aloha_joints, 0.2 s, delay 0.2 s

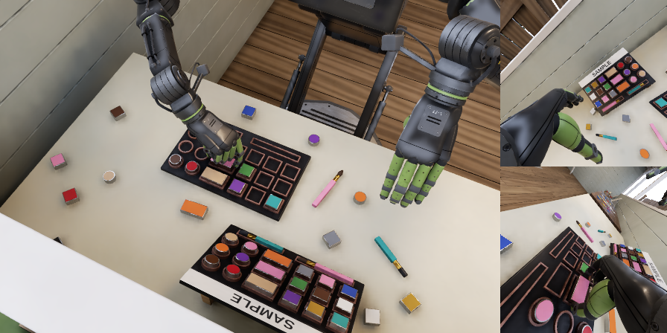R joints 60 38 -64 87 95 -62 -58, 508 -97 35, 14 8 -99, -3 100 8, 34, tips 15 12 125, 15 78 125, 6 45 62, -10 43 55, -22 42 51. L joints 79 47 -44 102 61 -102 39, 529 262 292, 0 0 -100, -100 0 0, 96, tips 15 12 123, 21 -106 124, 4 -106 125, -13 -107 122, -28 -104 102. Torso joints 376. Base. Camera 1008 226 965, -47 -24 -85, -45 89 0
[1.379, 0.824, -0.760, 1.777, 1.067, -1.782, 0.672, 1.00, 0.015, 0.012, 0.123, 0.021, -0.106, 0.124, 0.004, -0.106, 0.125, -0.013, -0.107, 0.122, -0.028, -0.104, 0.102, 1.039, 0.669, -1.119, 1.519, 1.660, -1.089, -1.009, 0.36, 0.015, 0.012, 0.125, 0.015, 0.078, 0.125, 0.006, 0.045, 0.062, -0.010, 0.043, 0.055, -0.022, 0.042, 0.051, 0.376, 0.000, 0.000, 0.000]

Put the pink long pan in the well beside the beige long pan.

[1.379, 0.823, -0.761, 1.776, 1.067, -1.782, 0.672, 1.00, 0.015, 0.012, 0.123, 0.021, -0.106, 0.124, 0.004, -0.106, 0.125, -0.013, -0.107, 0.122, -0.028, -0.104, 0.102, 1.088, 0.602, -1.145, 1.397, 1.701, -1.216, -0.979, 0.20, 0.016, 0.025, 0.123, 0.016, 0.066, 0.124, 0.006, 0.044, 0.063, -0.010, 0.043, 0.056, -0.022, 0.042, 0.051, 0.376, 0.000, 0.000, 0.000]
